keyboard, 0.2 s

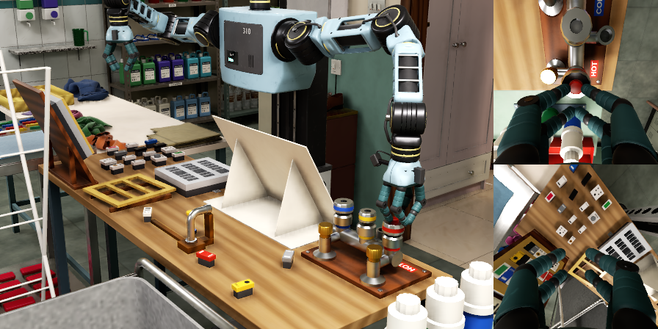R -415 329 2089, 0 100 0, 99 0 -16, 27, tips 19 -22 131, 19 22 131, -19 22 131, -19 -22 131. L 328 530 1263, 0 100 0, 81 0 58, 14, tips 19 15 130, 19 -15 130, -19 -7 128, -19 5 127. Base. Camera 684, 0 31 95, 100 1 0

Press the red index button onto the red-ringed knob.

L> r2 x14 ring 0 0 1
